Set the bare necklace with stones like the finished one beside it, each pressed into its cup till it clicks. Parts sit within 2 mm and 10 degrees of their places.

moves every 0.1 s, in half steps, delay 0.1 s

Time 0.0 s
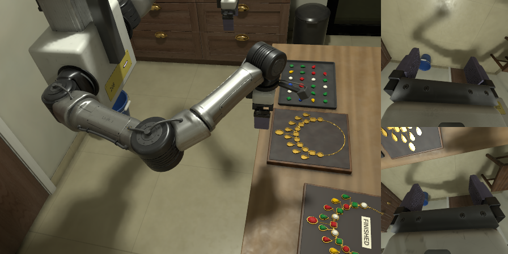C547 R526675417500600500476500403094e459647374 L514680547500600500476500403094e472646617

hold
B500500497
B500501490
B500501479
B500502468
B500502458
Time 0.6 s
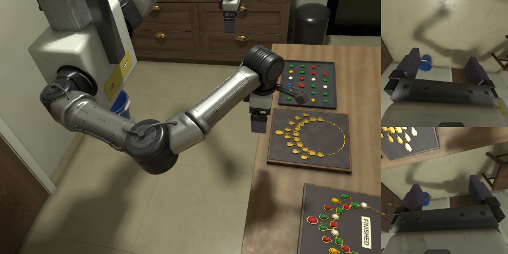C547 R524675412500600500472500404094e456647372 L516680543500600500472500404094e476646614

B500503449
B500503440
B499504433
B499504427
B499504422
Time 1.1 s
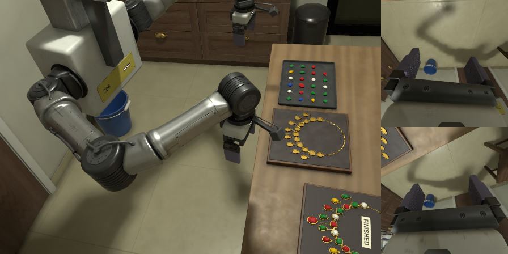C547 R505675387500600500453500412094e433647363 L525680517500600500453500412094e498646597

B499505418
B499505416
B498505416
B497504418
B498504420
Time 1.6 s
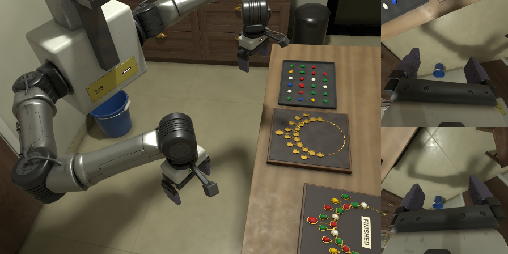C547 R470675361500600500429500430094e394647359 L527680479500600500429500429094e525646563

B498504423
B497503428
B497503435
B498503443
B499502452
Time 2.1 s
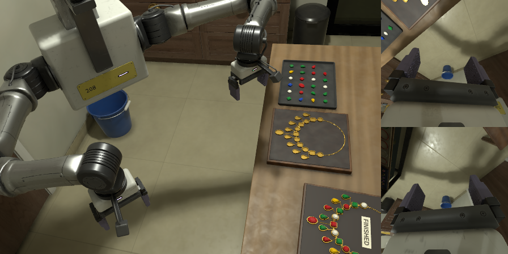C547 R433675347500600500413500450094e359647365 L519680446500600500413500450094e539646527

B499501461
B499500471
B499500481
hold
hold
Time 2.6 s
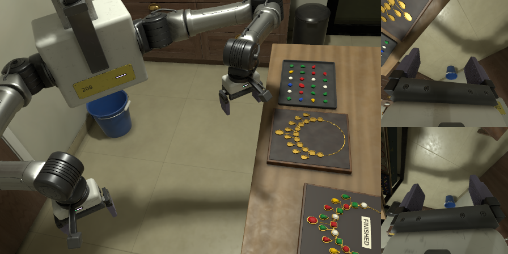C547 R416675344500600500408500460094e342647371 L512680433500600500408500460094e542646508

hold
hold
hold
hold
hold
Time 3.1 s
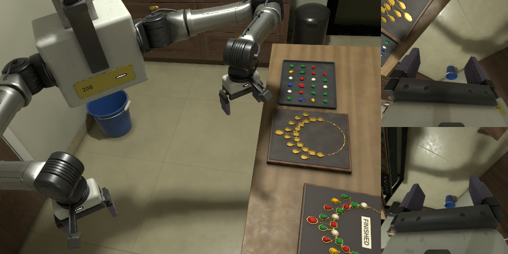C547 R416675344500600500408500460094e342647371 L513680433500600500408500460094e542646508

L514512517498504499460
L531526537496508499460
L549544559494510498460
L560552571492514498500
L567558577491514495460
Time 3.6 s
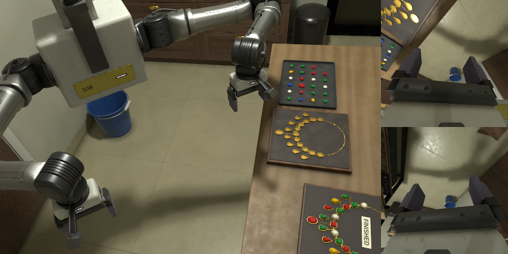C547 R416675344500600500408500460094e342647371 L520687442501600497406500465085e542650518

L566558579491516495460
L566558579490516497460
L567556577490516497460
L567556577490514497468
L566558579490514497500e456520583
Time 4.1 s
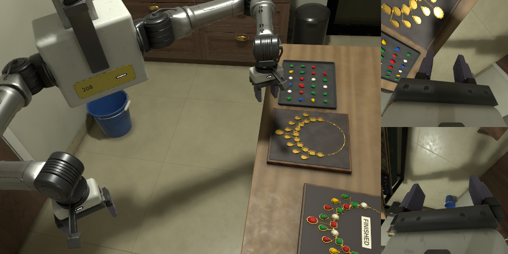C547 R416675344500600500408500460094e342647371 L537702462503599488402500479040e536658546

L566558579492514498500e458518577
L567556577490516499500e459514565
L566558579490516499500e459512559
L564556578490516499500e465510548
L560548571492514498500e469510539
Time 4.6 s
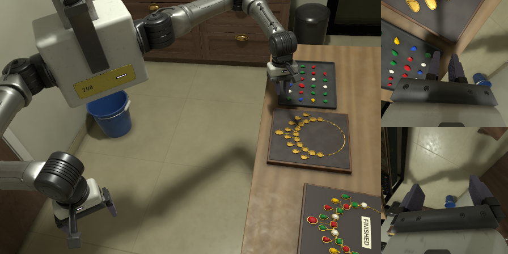C547 R416674344500600500408500460094e342648371 L554717482501598479400499493021e525662566

L554540562494512498500
L540530546494510498500
L527530533496506499500
L514526517
L505522506
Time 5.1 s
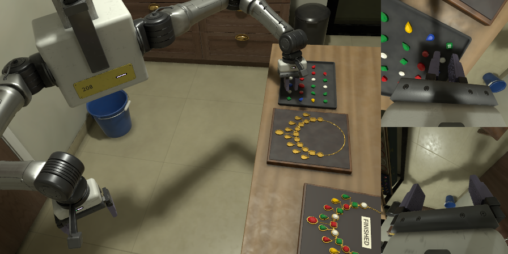C547 R416675344500600500408500460094e342647371 L565726495500597474400500501021e520664572

hold
hold
hold
hold
L499506498500498500500
L497512497
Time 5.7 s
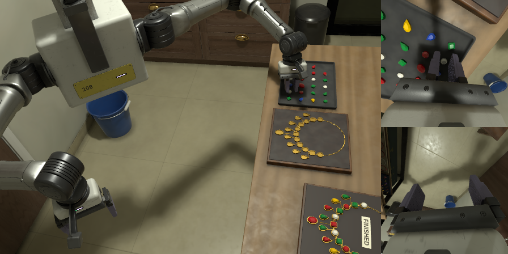C547 R416675344500600500408500460094e342647371 L566728495500597474400500501021e520664572

L497516497500498500500
L498514499
L500510500
L502508501
hold
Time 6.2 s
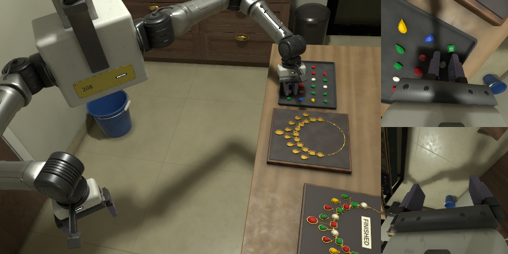C547 R416675344500600500408500460094e342647371 L565732495500597474400500500021e521663571

hold
hold
L500500500500500500479
hold
hold
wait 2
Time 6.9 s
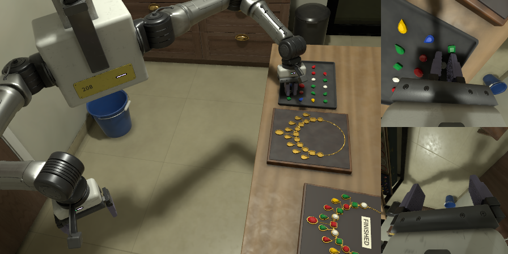C547 R416675344500600500408500460094e342647371 L565732495500597474400500500014e521663571

hold
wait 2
L499480502
L501462498
L502452480e503500497
L504456453e520504475
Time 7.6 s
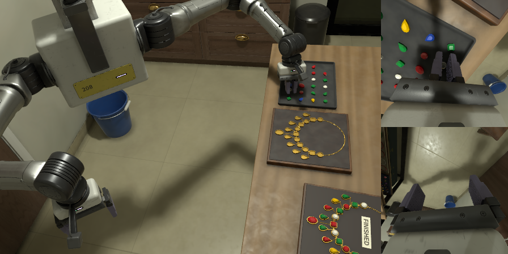C547 R416675344500600500408500460094e342647371 L565728495501597474400500500013e520663572

L508464425
L510476405500498500500
L511488397
L511498395
L511500397
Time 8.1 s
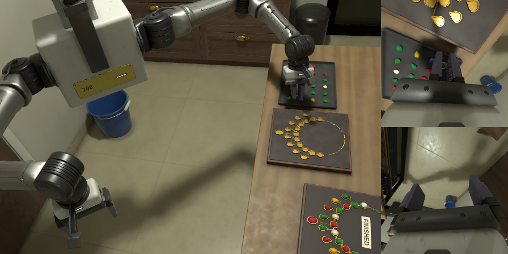C547 R416675344500600500408500460094e342647371 L567720476501597474400500499013e530661559

L511500397
L511500397
L511500397
L511500397
Re500502500 L511498397e518488399
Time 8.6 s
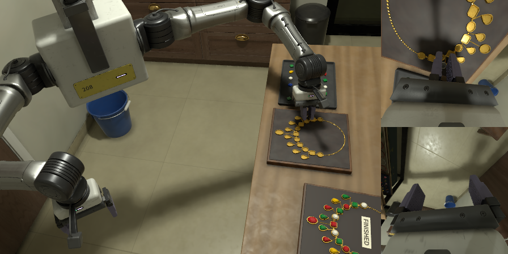C547 R416675344500600500408500460094e342647371 L570721449500597474400500499013e540658534

L511500397
L510498399
L510504407500498500500
L508506419
L505506441
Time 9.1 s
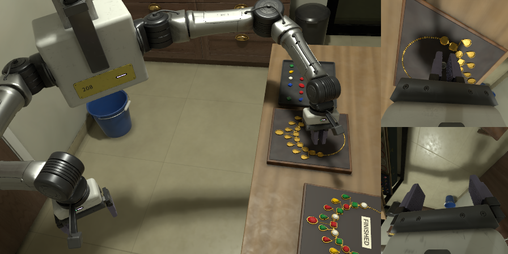C547 R416675344500600500408500460094e342648371 L573721422500597474400500499013e543657508

L503506461
L503510482
L502516494e499500489
hold
hold
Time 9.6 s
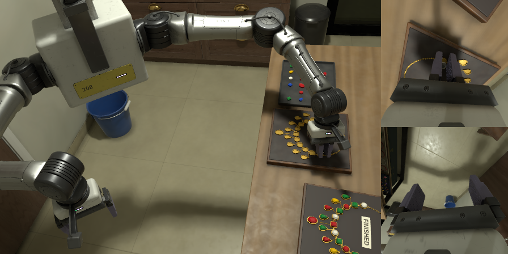C547 R416675344500600500408500460094e342648371 L574723413501597474400500498013e542658497

hold
L499508502
L499514502
L499514502
L500510500
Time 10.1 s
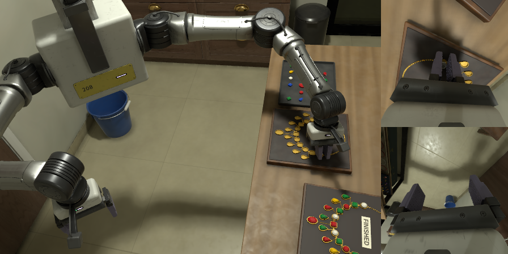C547 R416675344500600500408500460094e342648371 L573726413501597474400500498013e542659497

L500508500
L500510500
hold
L500504500
hold
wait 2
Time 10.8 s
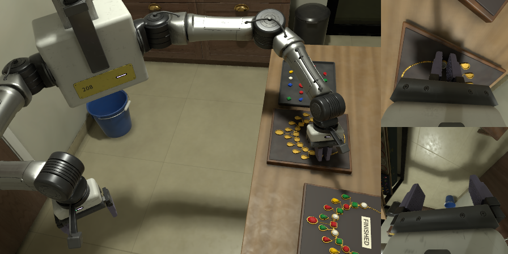C547 R417675344500600500408500460094e342648371 L574727413501597474400500498013e542659497

L500506500
hold
L500508500
hold
hold
hold
L500510500
L500512500
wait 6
L500514500
hold
hold
hold
hold
hold
L500516500
hold
L500518500
hold
hold
hold
hold
L500506500
L500498500
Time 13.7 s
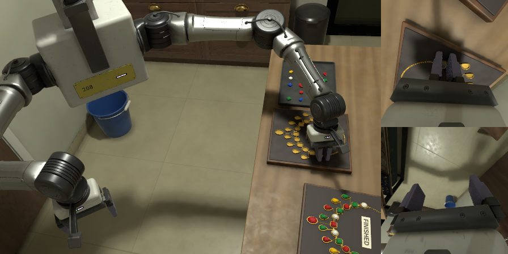C547 R417675344500600500408500460094e342648371 L573727413500597475400500498013e542660497

L500496500
hold
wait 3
L500498500500500500510
L500500500500498500507
hold
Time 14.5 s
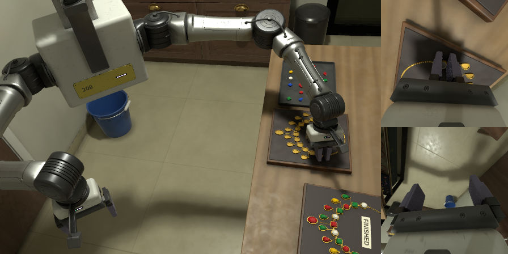C547 R416675344500600500408500460094e342648371 L573727413501597474400500498013e542660497

hold
hold
hold
hold
hold
hold
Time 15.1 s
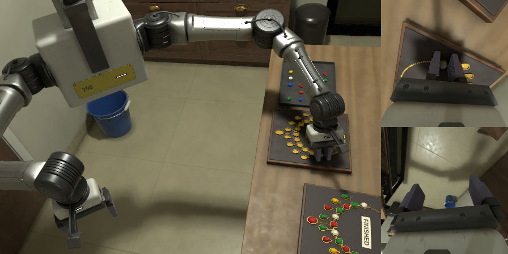C547 R416675344500600500408500460094e342648371 L573727413501597474400500497020e542660497

L500484500
L501470504
L501472523
L503484547
L501492578
L501494599e503494599
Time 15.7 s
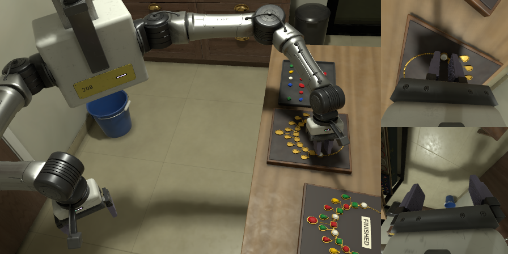C547 R417675343500600500408500460094e342648371 L574722418501597474400500497020e542658503

L500496609500498500500e499496606
L502498609
L500502609499498502500
L500500609499498502500
L500502611
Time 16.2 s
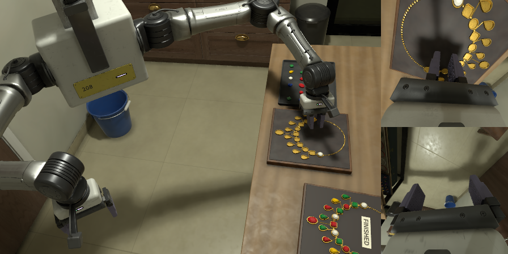C547 R416675344500600500408500460094e342648371 L574721445502596474400501496020e541658529

L502502609502498501500
L502500609e463514589
L502500609500498500500e459518588
L500502609500498500500e456518583
L500500609500498500500e453510578
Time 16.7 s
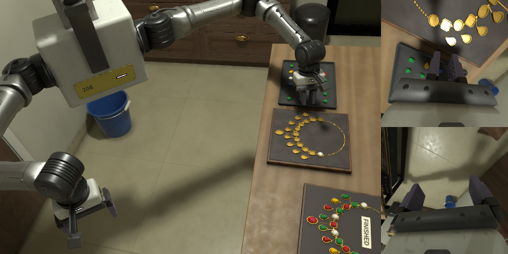C547 R416675344500600500408500460094e342648371 L574721473502597474400500494020e532661554

L502502609e451512573
L502500609500498500500e447512570
L503500607e447510563
L502500609502498501500e450508556
L502500609502498501500e449510551
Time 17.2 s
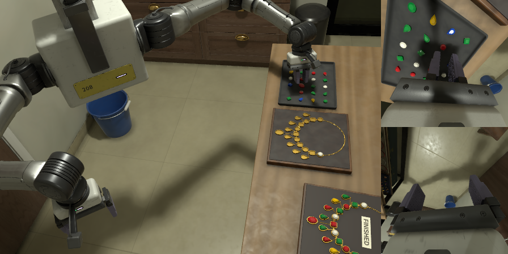C547 R416675344500600500408500460094e342648371 L575721502502596474400500493020e519664573

L501502607500498500500
L502512597500498500500
L501522586
L502528563500498500500
L502528542
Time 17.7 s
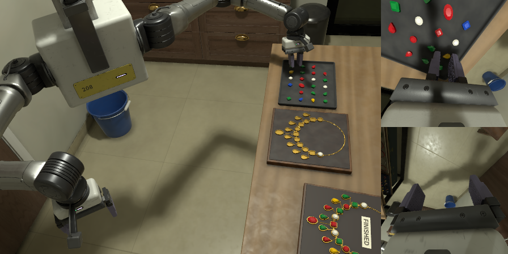C547 R416675344500600500408500460094e342648371 L575724528502597474400500491020e507666584

L500526521
L500520506
hold
L501502498
hold
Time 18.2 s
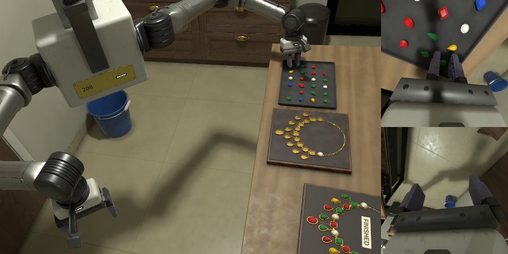C547 R416675344500600500408500460094e342648371 L575729534503597474400500491020e505667586

hold
L500508500500498500500
L500514500
L500514500
L500510500
hold
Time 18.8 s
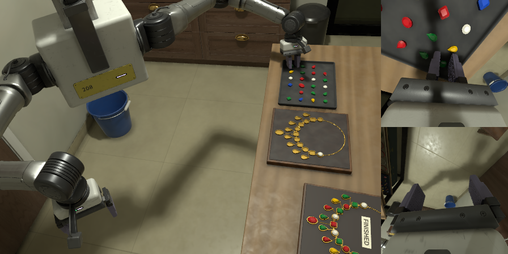C547 R416675344500600500408500460094e342648371 L575731534503597474401500490020e505667585

hold
L500500500500500500480
hold
hold
hold
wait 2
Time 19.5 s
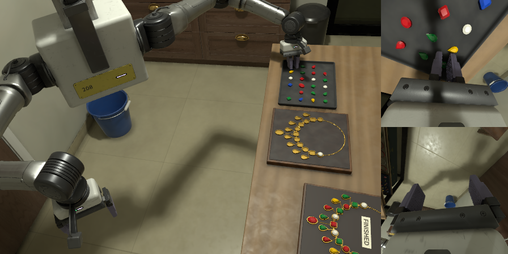C547 R416675344500600500408500460094e342648371 L575732534503597474401500490014e506667585

hold
hold
L500480500e498504501
L499462496500502500500
L498454480500514500500
L493460460500528500500
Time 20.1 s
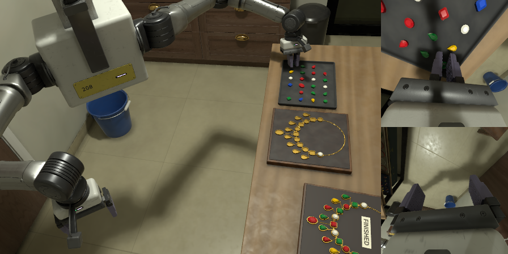C547 R416675344500600500408500460094e342647371 L575728533503596474400500490013e505667586

L492466437500536500500
L490476417500538500500
L488486409500540500500
L490494409500538500500e547502456
L489500411499538502500
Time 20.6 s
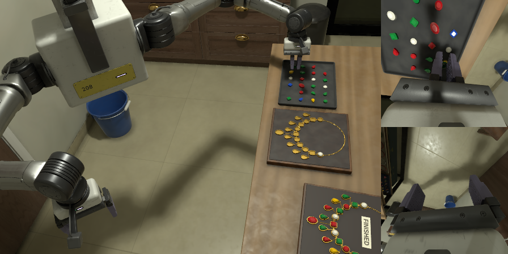C547 R416675344500600500408500460094e342647371 L573720517495597474402501520013e513664580

L489500411500538500500
L489500413500538500500
L491500414500538500500
L491500414500538500500
L491500412500538500500
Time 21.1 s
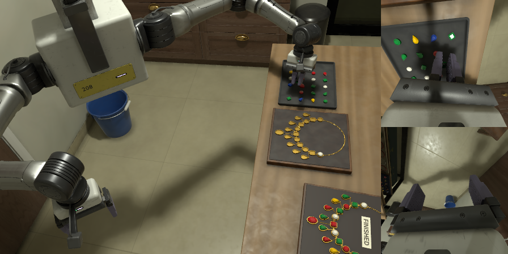C547 R416675344500600500408500460094e342647371 L570720494486597478415500552013e525663566

L491500412500538500500
L491500414500538500500
L490500415500536500500
L490500415500536500500
L493500414500538500500
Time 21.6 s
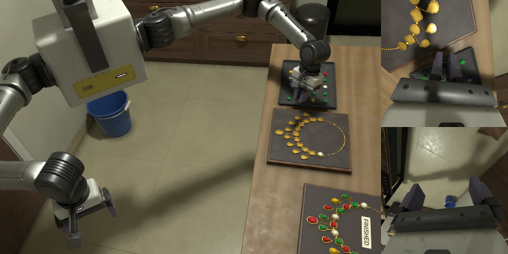C547 R416675344500600500408500460094e342647371 L568721471480597484437500578013e536659547

L493498412498538499500
L493500414498538499500
L492500416500538500500
Re500502500 L492500416500538500500e512490405
L495500415500536500500
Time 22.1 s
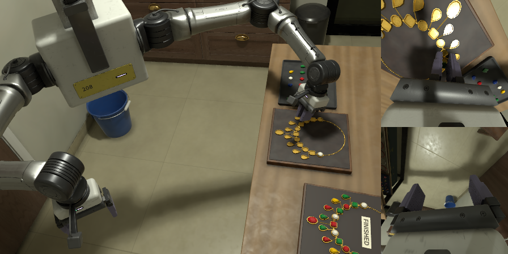C547 R416675344500600500408500460094e342647371 L566721449475597492467500595013e542658524

L496498415501536498500
L494502417501538498500
L494506423498538499500
L494512436500538500500
L497514453500538500500e489502432
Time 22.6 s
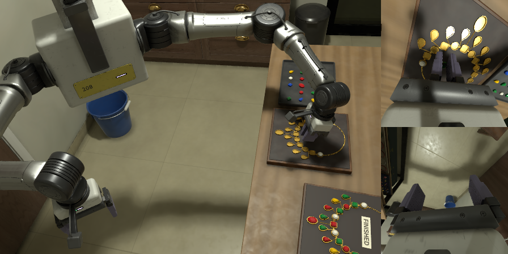C547 R416675344500600500408500460094e342648371 L564721427474597500501500600013e542657499

L499514470500536500500
L502512486500522500500
L501516496
hold
hold
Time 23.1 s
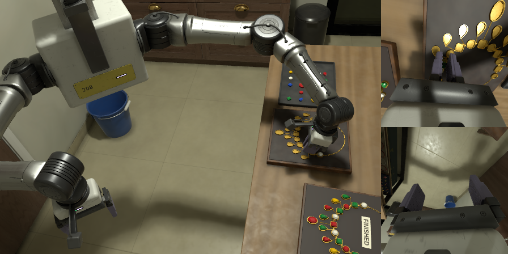C547 R416675344500600500408500460094e342648371 L564725420474596507524500597013e540659487

L500500500
hold
hold
L499504502
L499508502
L499512502
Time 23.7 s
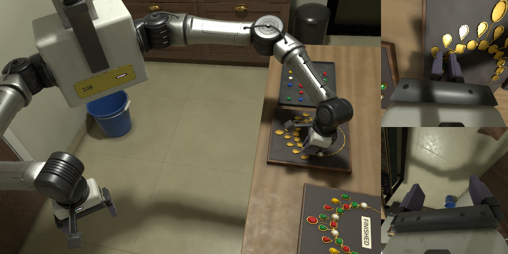C547 R416675344500600500408500460094e342648371 L564726420474596507524500597013e540659487

L500512500
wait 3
L499510502
L498514501
L498516501
L498518501
